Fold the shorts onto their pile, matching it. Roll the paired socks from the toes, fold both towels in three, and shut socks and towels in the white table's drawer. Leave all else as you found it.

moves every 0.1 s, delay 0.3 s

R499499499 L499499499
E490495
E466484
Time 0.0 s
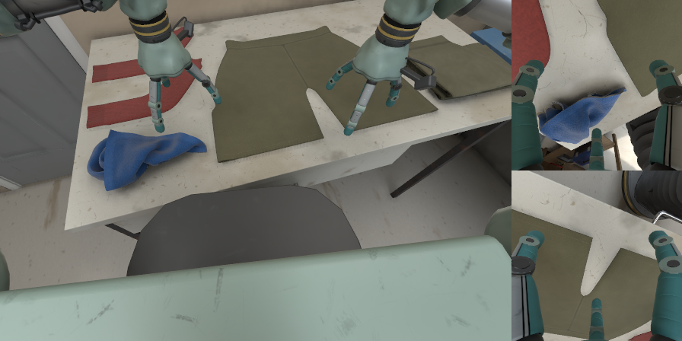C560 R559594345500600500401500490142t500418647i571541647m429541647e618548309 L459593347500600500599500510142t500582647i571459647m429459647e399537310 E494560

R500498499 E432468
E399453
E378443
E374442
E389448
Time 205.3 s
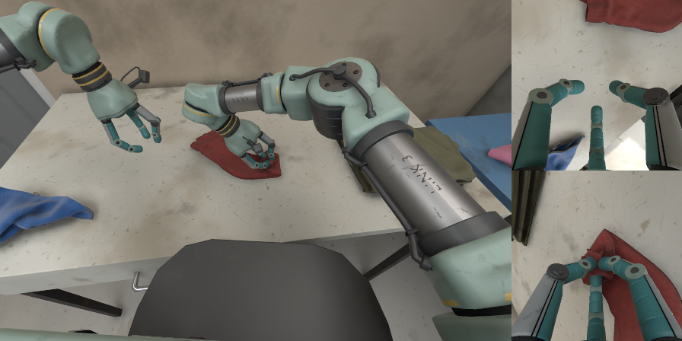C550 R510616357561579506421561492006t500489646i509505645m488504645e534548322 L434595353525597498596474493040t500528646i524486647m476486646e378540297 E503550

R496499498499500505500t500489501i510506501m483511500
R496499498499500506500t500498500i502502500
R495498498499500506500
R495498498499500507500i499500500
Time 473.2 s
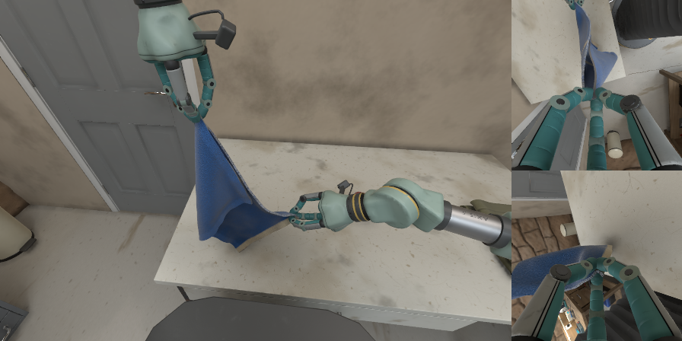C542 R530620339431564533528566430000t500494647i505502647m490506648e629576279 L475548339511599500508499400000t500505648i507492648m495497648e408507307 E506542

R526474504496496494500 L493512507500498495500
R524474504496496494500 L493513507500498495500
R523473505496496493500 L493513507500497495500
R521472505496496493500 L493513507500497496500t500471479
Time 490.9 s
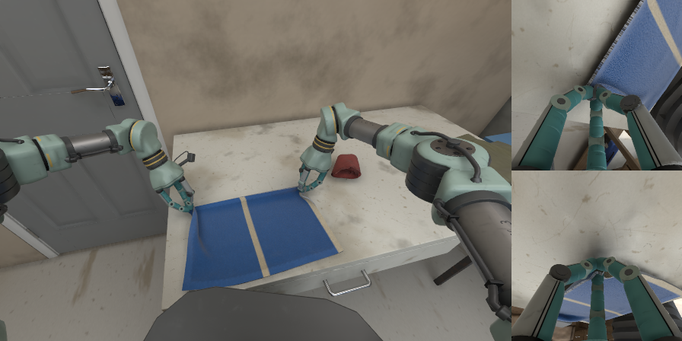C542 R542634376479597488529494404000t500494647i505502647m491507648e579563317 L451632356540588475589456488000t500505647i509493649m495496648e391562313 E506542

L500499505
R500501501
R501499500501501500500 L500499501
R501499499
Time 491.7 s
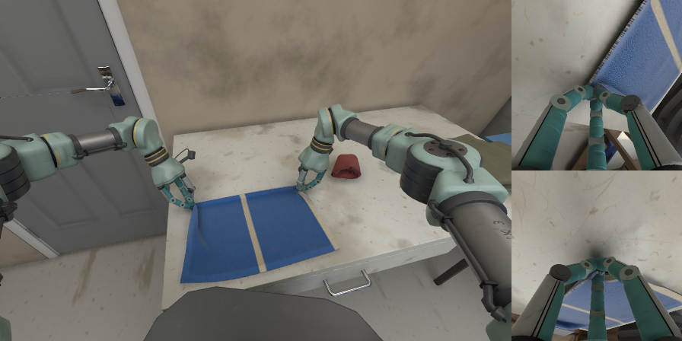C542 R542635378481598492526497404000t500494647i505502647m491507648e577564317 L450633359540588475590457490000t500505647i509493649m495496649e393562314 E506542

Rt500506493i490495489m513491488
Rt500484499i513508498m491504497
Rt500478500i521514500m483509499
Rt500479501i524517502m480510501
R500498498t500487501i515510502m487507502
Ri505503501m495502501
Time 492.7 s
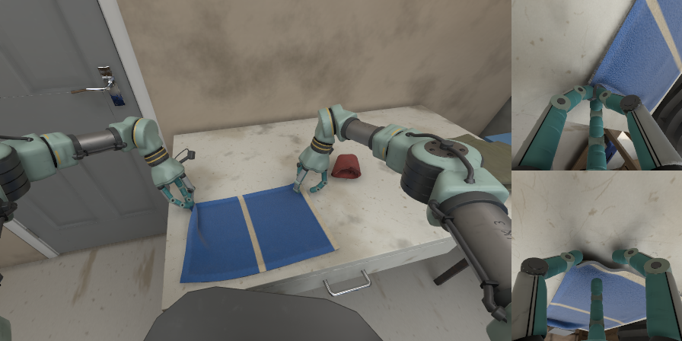C542 R542635379481598492526497403047t500469646i527516647m472516647e577564317 L450633359539588475590457490000t500504647i509493649m495496649e393562314 E506542

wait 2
R501497498
R501496498
R502493498
R503490498
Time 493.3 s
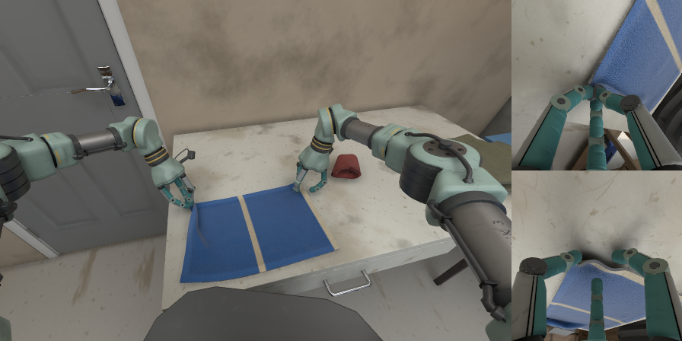C542 R542635379481598492526497403046t500469646i527516647m473516647e577564318 L450633359539588475590457490000t500504647i509493649m495496649e393562314 E506542

R504485498501499499500
R504482498
R503480498501498499500
R501481496501498499500
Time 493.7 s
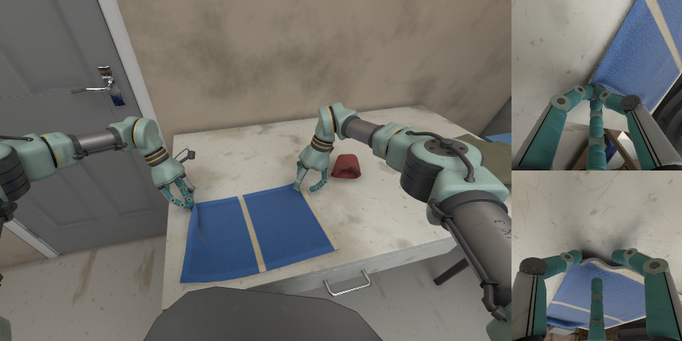C542 R542633379481598492526497403046t500469646i527516647m473516647e578563317 L450633359539588475590457490000t500504647i509493649m495496649e393562314 E506542

R497481492501498498500
R492481485502498498500
R486480476502498498500
R480480468502497498500
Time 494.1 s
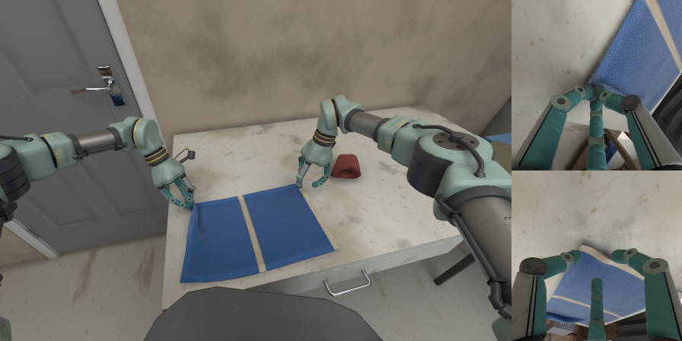C542 R543628379482598493528498404046t500469646i527516647m473516647e579559317 L450633359539588475590457490000t500504647i509493649m495496649e393562314 E506542

R473480461502496497500 L501498498
R468481457502496497500
R465482454503496497500
R464485454502497498500
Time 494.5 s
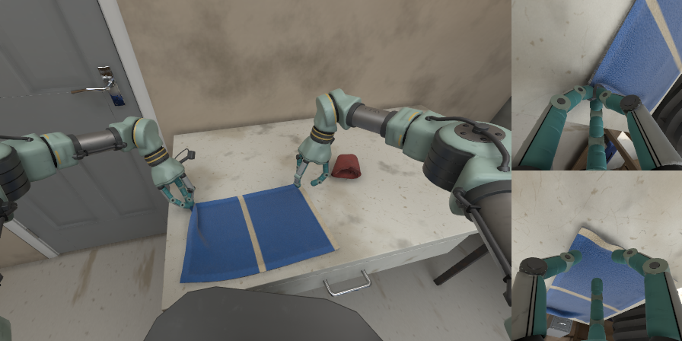C542 R539623374484599494530499404046t500469646i527516647m473516647e584555316 L450633359540588475590457490000t500504647i509493649m495496649e393562314 E506542

R463489455502497498500
R463493458502497498500
R461496461501496498500
R458499462501496499500
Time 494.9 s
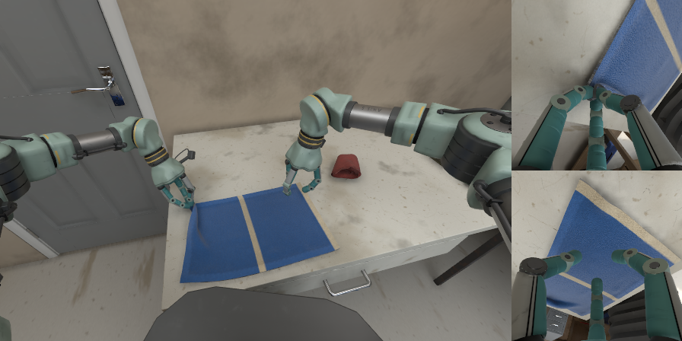C542 R527617359488599497534501406046t500469646i527516647m473516647e587549314 L450633359540588475590457490000t500504647i509493649m495496649e393562314 E506542

R455502462500496499500
R452504460500496499500
R449506459500496499500
R446507459
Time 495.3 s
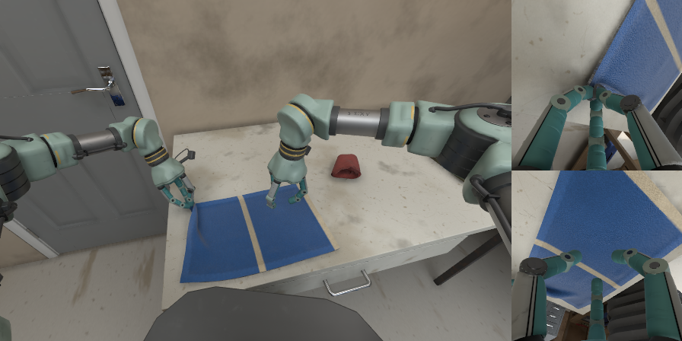C542 R515617348490600498537502407046t500469646i527516647m473516647e581548316 L450633359539588475590457490000t500504647i509493649m495496649e393562315 E506542

R444508459501497500500
R444509460501497500500
R445510461501496500500
R447510463
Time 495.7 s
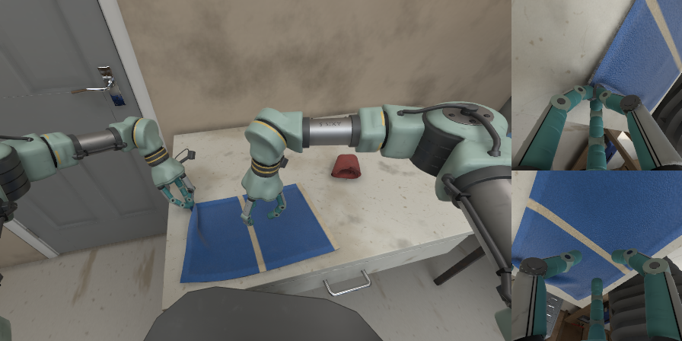C542 R499619336492600498541501409046t500469646i527516647m473516647e569550319 L450633359539588475590457490000t500504647i509493649m495496649e393562315 E506542

R449509466500497499500
R453509469
R458509472500498499500
R465508476500498500500
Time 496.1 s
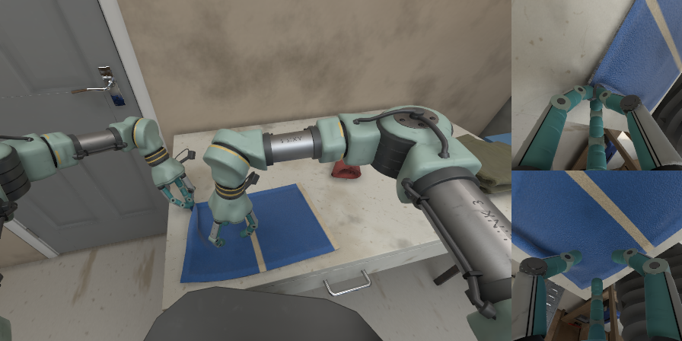C542 R482622324492600498544502410046t500469646i527516647m473516647e554552320 L451633359539588475590457490000t500504647i509493649m495496649e393562315 E506542

R471506481
R480504486
R488502491
hold
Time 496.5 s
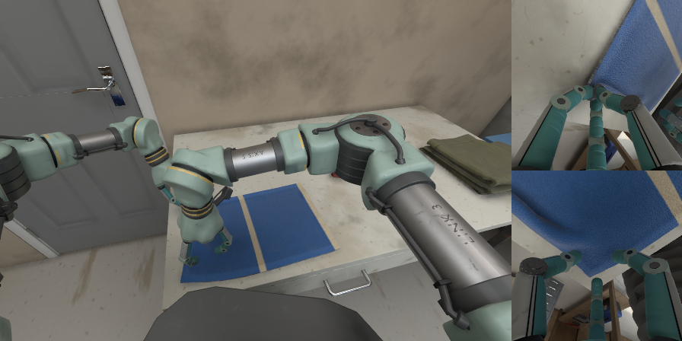C542 R470625317493600498546501411046t500469646i527516647m473516647e543554320 L451633359540588475590457490000t500504647i509493649m495496649e394562315 E506542

hold
hold
R501499499
hold
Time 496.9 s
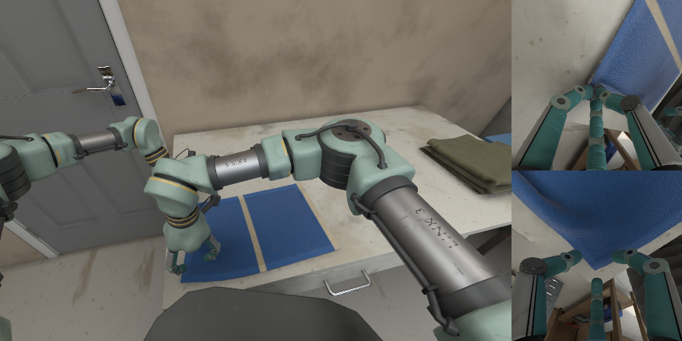C542 R464626314493600498546501411046t500469646i527516647m473516647e538555319 L451633360539588475590457490000t500504647i509493649m495496649e394562315 E506542

hold
hold
R502499499
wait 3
R501501498501501499500
R500504498501502499500
R500508496501504498500
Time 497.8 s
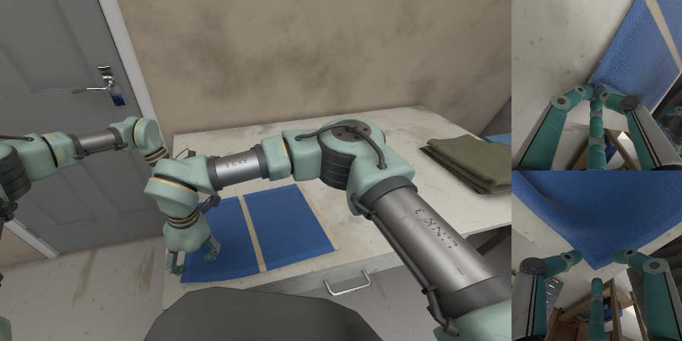C542 R465626314493600498546501411046t500469646i527516647m473516647e538555319 L451633360539588475590457490000t500504647i509493649m495496649e394562315 E506542

R499512496501506498500
R499514495501508497500
R499515495501508497500
R499515495500508497500
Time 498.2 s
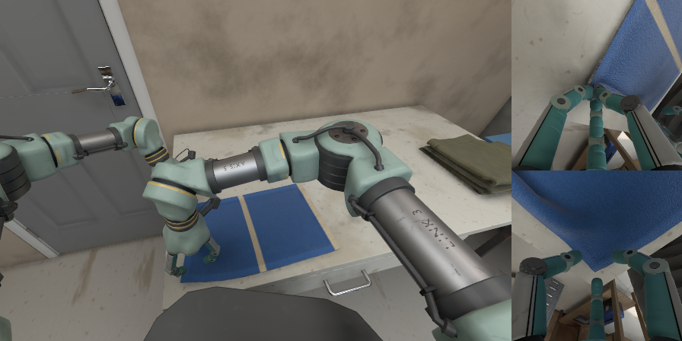C542 R464629313495600499544501410046t500469646i527516647m473516647e536557319 L451633360539588475590457490000t500504647i509493649m495496649e394562315 E506542

R499514495500508497500
R500512496500507497500
R500509496501506498500
hold
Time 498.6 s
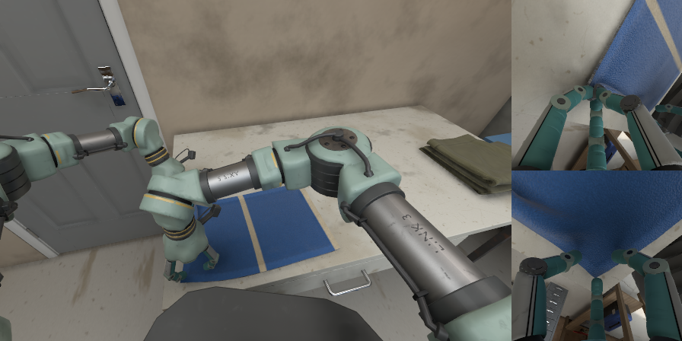C542 R464634312498600499536500407046t500469646i527516647m473516647e534560318 L451633360539588475590457490000t500504647i509493649m495496649e394562315 E506542

hold
hold
R501499499500500500500
hold
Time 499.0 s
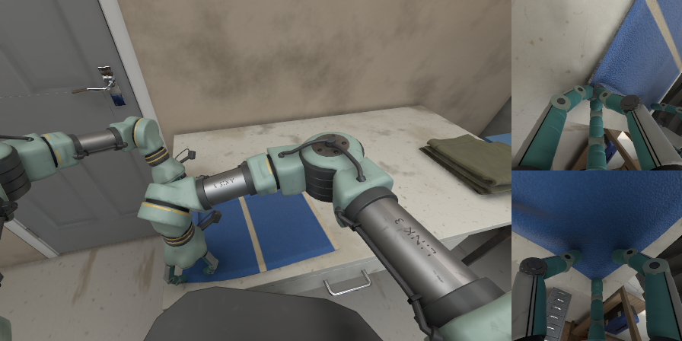C542 R464636311500600500531500405046t500469646i527516647m473516647e532561318 L451633360539588475590457490000t500504647i509493649m495496649e394562315 E506542

hold
R501501499t500503501i496498500m504497500
R501502499t500504501i495497500
Rt500504500m504497500
Rt500506500i495497500m505497500
Rt500506500i495497500
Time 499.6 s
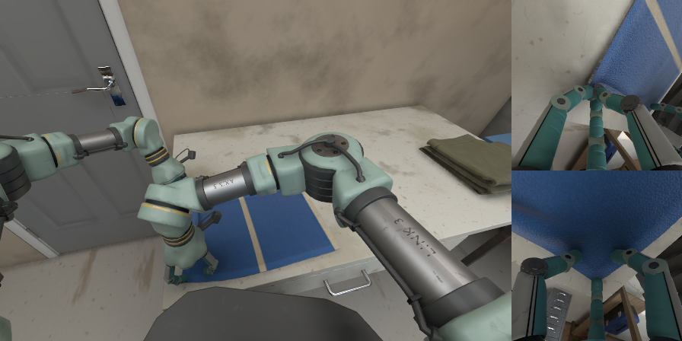C542 R464637311500600500531500405041t500471647i525514647m476514647e532561318 L451633360539588475590457490000t500504647i509493649m495496649e394562315 E506542

R500501499t500505500i495497500m505497500
Rt500506500i495497500m505497500
Rt500506500i495497500m505497500
Rt500506500i495497500m505497500
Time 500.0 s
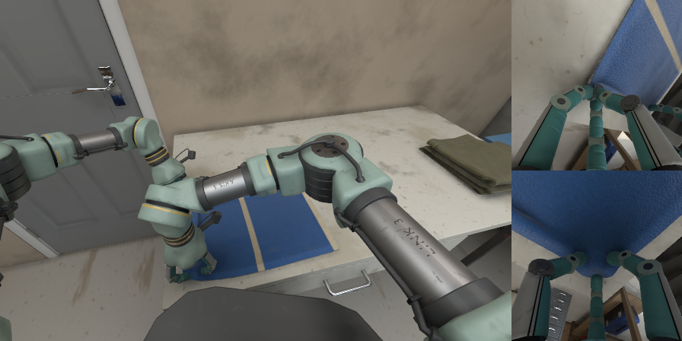C542 R464637312500600500531500405030t500476647i520512647m480511647e532561318 L451633360539588475590457490000t500504647i509493649m495496649e394562315 E506542

Rt500506500i495497500m505497500
Rt500507500i495497500m505497500
Rt500507499i495497500m505497500
Rt500502499i495497500m505497500
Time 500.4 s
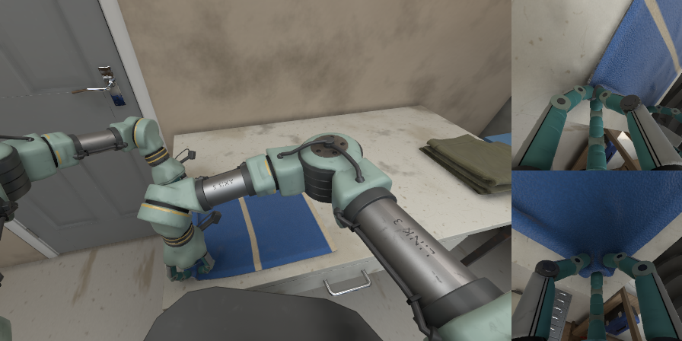C542 R463637312500600500531500405018t500482647i515509647m486508647e532561318 L451633360539588475590457490000t500504647i509493649m495496649e394562315 E506542

Ri494497499m505497499
Ri494496499m506497499
Ri498499499m506497499
Rt500506497i492496496m507497496
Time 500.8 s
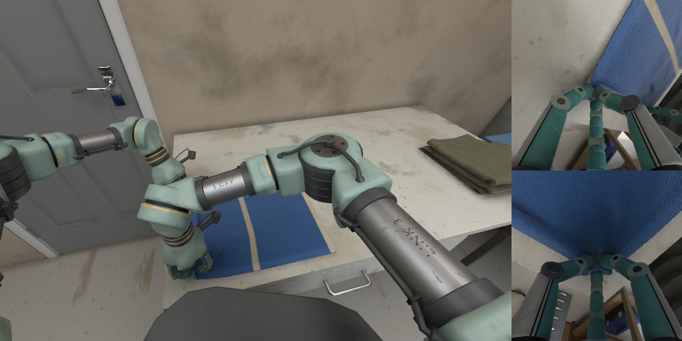C542 R463636312500600500531500405010t500484647i511506648m490505647e532561318 L451633360539588475590457490000t500504647i509493649m495496649e394562315 E506542

Rt500517491i479489486m520490486
Rt500526485i468483475m530484475
Rt500528483i466482471m533482471
Rm532483472
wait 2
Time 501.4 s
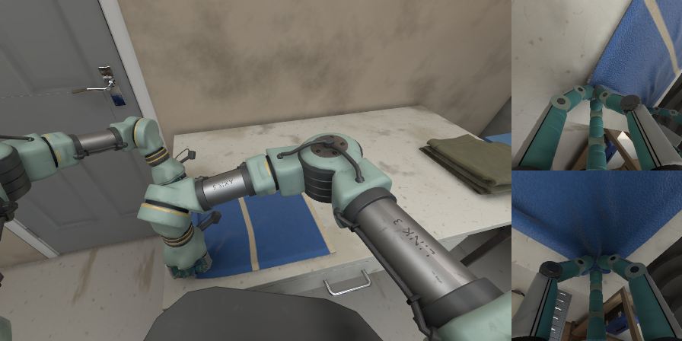C542 R463637312500600500531500405005t500487646i509504646m492503646e532561318 L451633360539588475590457490000t500504647i509493649m495496649e394562315 E506542

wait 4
R503497499500502500500 L502494500499498501500
R504492499500504500500 L504489500499497503500
R507486500500507501500 L507482501498494505500
R508481500500509501500 L510478501497493507500
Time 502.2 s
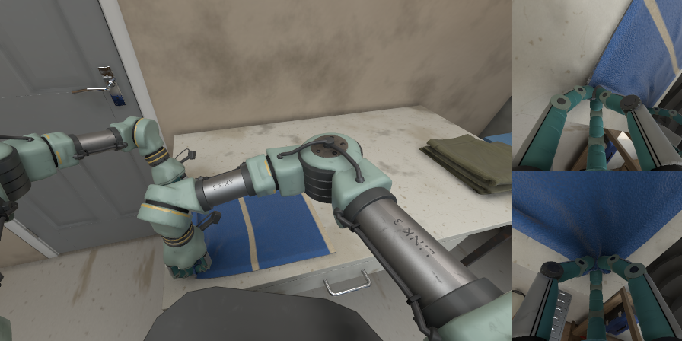C542 R463637312500600500531500405005t500487646i509504646m492503646e532561318 L451633360539588475590457490000t500504647i509493649m495496649e394562315 E506542

R510477500500511502500 L513475502496491508500
R511476501500513502500 L515474503496490510500
R513477501500515502500 L516475504496488511500
R514479501500516502500 L518476504496487511500e522478513
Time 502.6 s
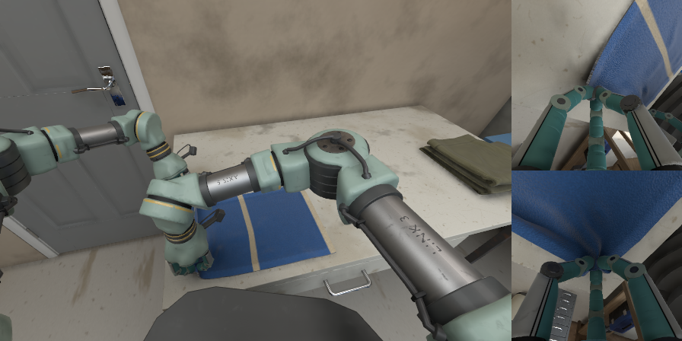C542 R465632312499600500522501403005t500487646i509504646m492504646e535559318 L453627360536590475593462497000t500504647i509493649m495496649e396558316 E506542

R516482502500517503500 L519479505497486512500e523481513
R518484502500518504500 L522481505498485512500e525481513
R522485503500520505500 L526482507500483514500e528484514
R524486503500522505500 L530483508501482515500
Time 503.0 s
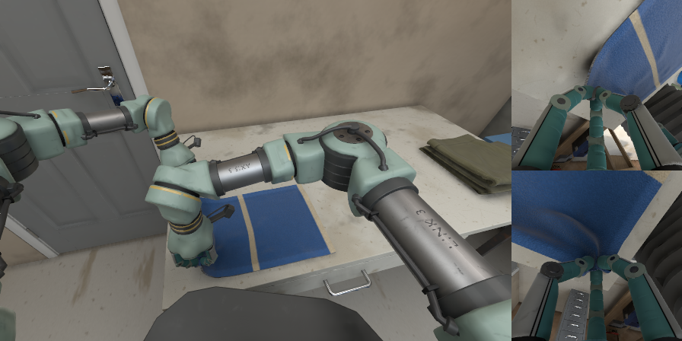C542 R469625313496600501506501400005t500487646i509503646m492504646e540556319 L458620362529593475596473511000t500504647i509493649m495496649e401552320 E506542

R527487503499523506500 L533485509501480516500
R528489504499524506500 L535486509501479517500
R529491504499524506500 L536489509501479517500
R528494504499524506500 L536491509501479517500
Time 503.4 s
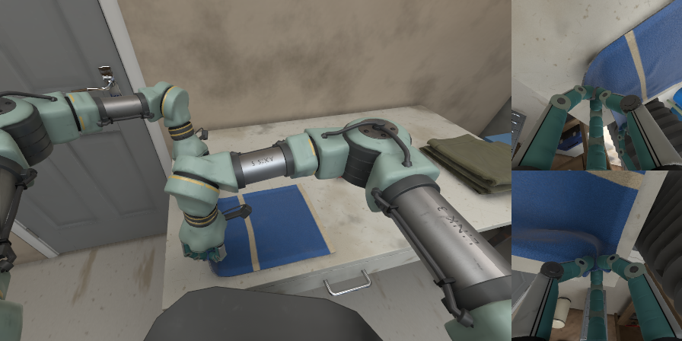C542 R476621314491600502484501401005t500487646i510503646m493504646e550556320 L466616364518596479595488529000t500504647i509494649m495496649e410546324 E506542

R528497504499523507500 L536495508503479516500
R528500503498522507500 L536499508504480516500
R529503503497521508500 L536503508506480516500
R530505503497520508500 L537506508506480516500
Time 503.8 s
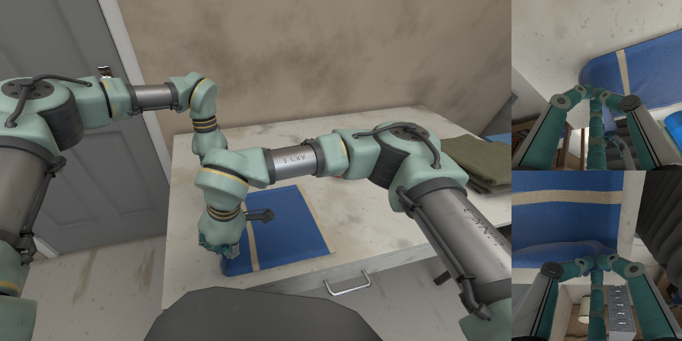C542 R483619316486599504462499407005t500487646i510502646m493505646e559558320 L475613367507598482588503547000t500504647i509494649m495496649e420543327 E506542

R530507504497520509500 L536509508506480516500
R528508504497519508500 L535511507506481516500
R525509503497518508500 L531512507506482515500
R521510502497517507500 L527513506506484514500
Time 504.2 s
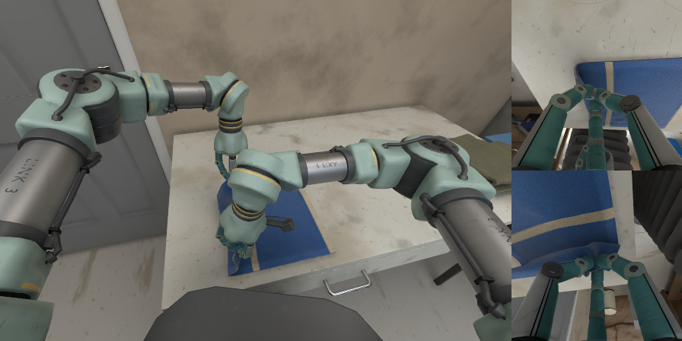C542 R492621318478597507441492420005t500487646i510501646m494505646e575565318 L487615369492599487573515567000t500504647i510494649m496495649e440542331 E506542

R518510501497516507500 L522514505507485511500
R515511500497516507500 L518515504507485509500
R513512500496515507500 L515516504508486508500
R511514500496514507500 L513518503508486507500
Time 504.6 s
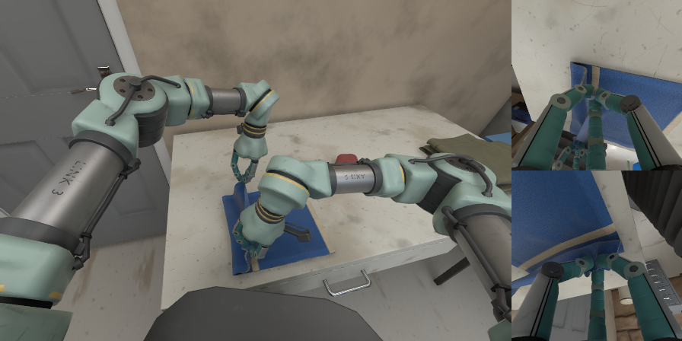C542 R499623320471595509428484432005t500488646i511501646m494505646e585571314 L495619371479597490556521580000t500503646i510494650m496495649e456544331 E506542

R510514500496514507500 L512520503508487507500
R509515499496513507500 L511520503508487506500
R508514499496512506500 L509519502507489506500
R507513498497510505500 L507517502506490505500
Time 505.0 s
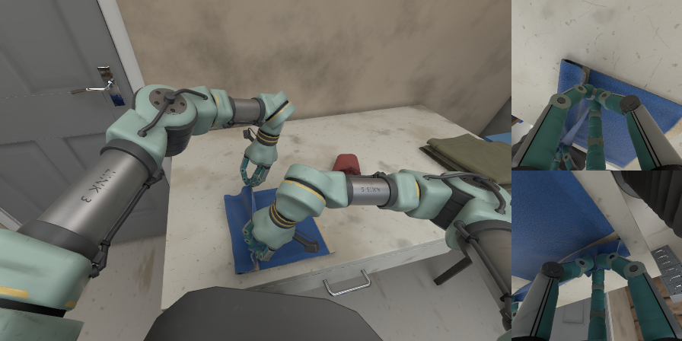C542 R502627321465593511420476445005t500488646i511501646m495506646e592579310 L500625373472596493542518589000t500503646i510494650m496494648e465549330 E506542

R505511498498508504500 L504515501505492504500
R503509497498506503500 L502512501504494503500
hold
hold
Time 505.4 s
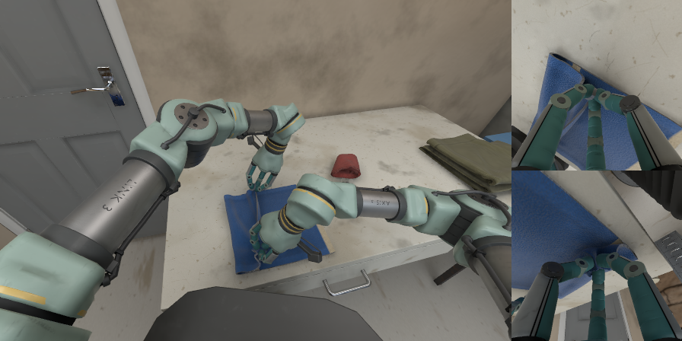C542 R505631321461591513416470455005t500488646i511501646m495506646e597585306 L503630373467594496530515594000t500503646i510495650m496494648e472554329 E506542

R499501497499501500500
hold
hold
hold
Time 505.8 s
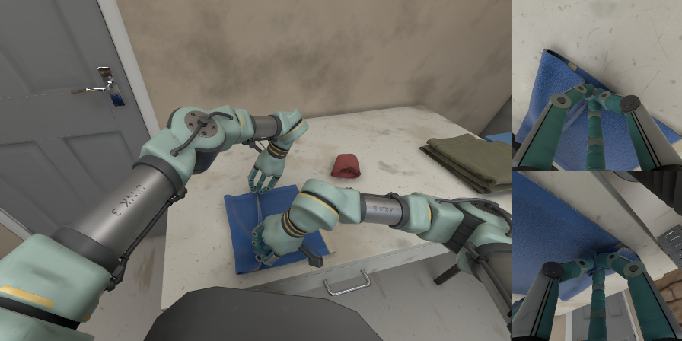C542 R505632321460590513415468458005t500488646i511501646m495506646e598587304 L504632373466594496527513595000t500503646i510495650m496494648e474556329 E506542

hold
L497499500
R496497496 L494495500500501499500
R492494495499499499500 L489491499499502499500
R487490494499498498500 L484485497499503497500
R483488493499498497500 L480482496498504497500
R481488493500497497500 L478480496498505496500
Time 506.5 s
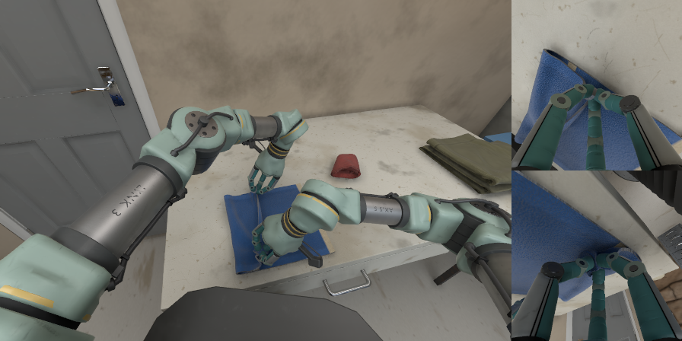C542 R505632321460590513415468459005t500488646i511501646m495506646e597587305 L503632373466594496527513595000t500503646i510495650m496494648e473555329 E506542

R480488493500497497500 L477481496498505496500
R481490493500497497500 L477484496498505496500
R481492493499497498500 L477487495498505496500
R481495492499497498500 L477489495498504497500
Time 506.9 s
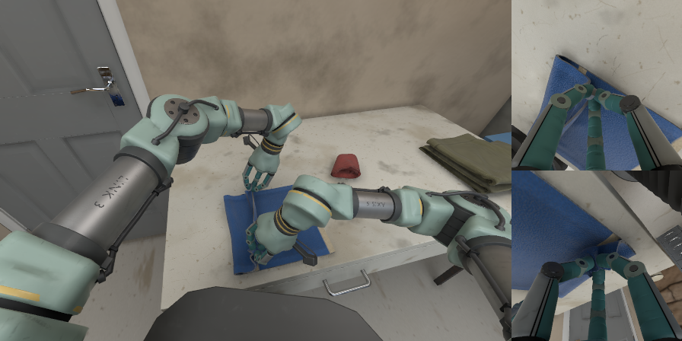C542 R501629320461591513415470457005t500488646i511501646m495506646e591584309 L498627372469595496531514594000t500503646i510495650m496494648e464549331 E506542

R482496492499497499500 L477491495498504497500
R484497493500496499500 L480493496498504497500
R488497494 L485495497498504497500
R494499496 L493497499499502499500
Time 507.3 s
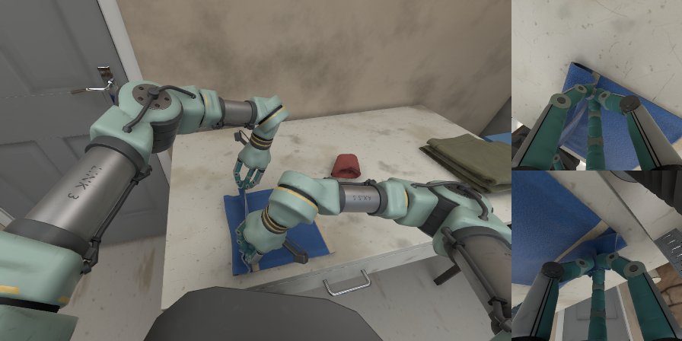C542 R495627319463592511415472455005t500488646i511501646m495506646e585582312 L492623371472596495536515592000t500503646i510495650m496494648e454545332 E506542

R501500497499500501500 L500499501500500501500
R508503499498501502500 L508502502501498503500
R513504499498502503500 L513505504501497505500
R515505500498502504500 L516507504501497505500
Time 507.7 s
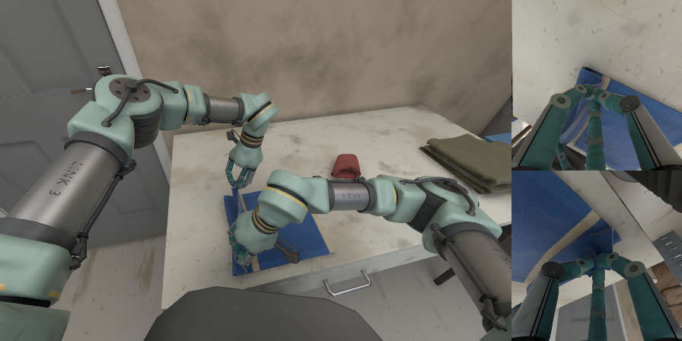C542 R492626318463592511416472452005t500488646i511501646m495506646e583581313 L489622370474596494538516591000t500503646i510495650m496494648e451544332 E506542

R514506500498502504500 L516509505501497505500
R513508499498502504500 L514511504501496505500
R511509499498502504500 L513513504501496505500
R510510498498502504500 L511515503502496505500
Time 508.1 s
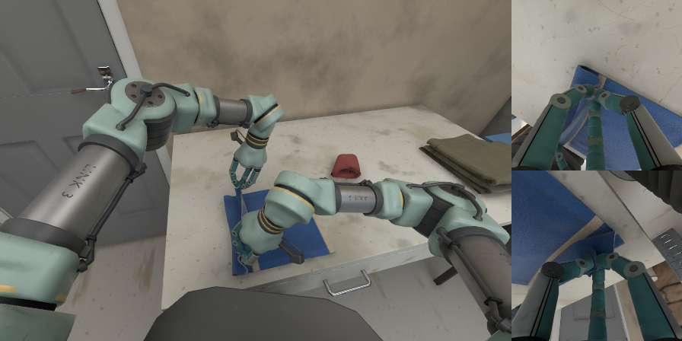C542 R495627319460591511416469455005t500488646i511501646m495506646e588584310 L492624371470595493535517592000t500503646i510495650m496494648e459547331 E506542

R508511498498502504500 L510516503502496505500
R506510498 L507515503502497505500
R504509497498501502500 L505513503501497504500
R503506497 L502509502
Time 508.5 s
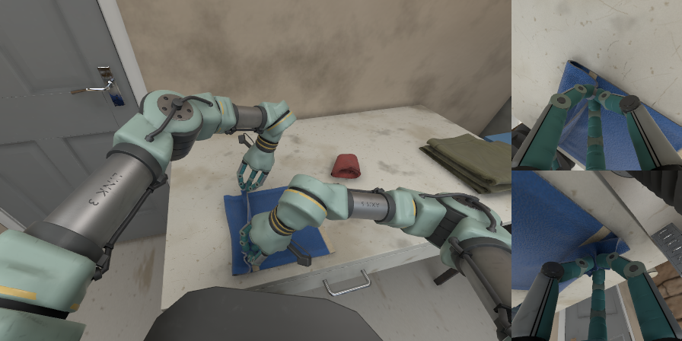C542 R499630319456589510417464457005t500488646i511501646m495506646e593588306 L497628372465593492529519594000t500503646i510495650m496494648e468552330 E506542

hold
hold
hold
hold
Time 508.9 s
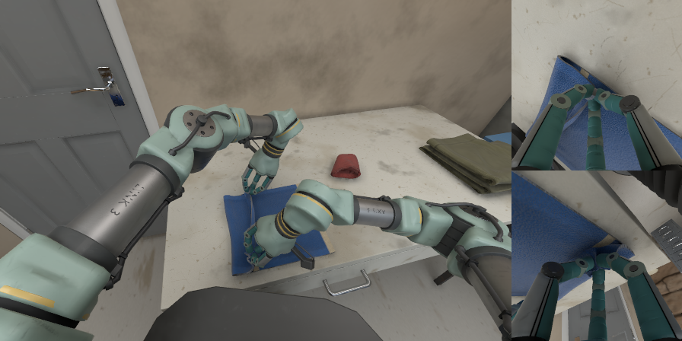C542 R500632320454588510417462459005t500488646i511501646m495506646e595591304 L499632372462592491525519595000t500502646i510495650m496494648e474556329 E506542

R500500497499500499500t500524484i466486472m528480473 L498499501501501499500t500474481i462521466m534524466
R501500497499500498500t500515490i476492483m518486483 L498499502t500486488i473515477m523517478
R503500497498500496500t500496498i497504496m497498496 L499499502502501498500t500510498i496502492m497502494
R504500496498500494500t500483501i513514500m480508500 L500499503502501497500t500526502i514492497m478491499
R506500497498499493500t500481502i516516501m478510501 L501499503502501496500t500524502i517489498m476490500
